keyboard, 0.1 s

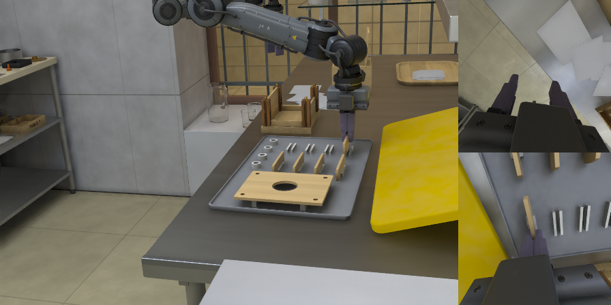R 259 476 1373, 0 100 0, -95 0 31, 5. L 135 382 2065, 0 100 0, 40 0 -92, 56. Base. Camera 523, -2 34 94, 100 7 0

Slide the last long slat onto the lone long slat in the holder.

R> a4 r13 w17 j1 x5
